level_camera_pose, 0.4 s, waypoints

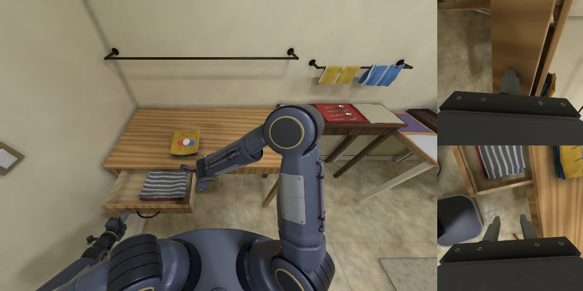R -78 646 343, -16 94 31, 14 -29 95, 40. L -501 849 246, 1 47 88, 0 -88 47, 0. Base. Head 0 49. Camera 1597, 0 75 66, 100 0 0
R480661336484594531514471595040 L375712311501547588500412547000 B500500500 E500500

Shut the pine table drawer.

L375712324501546589500411546000 E499500
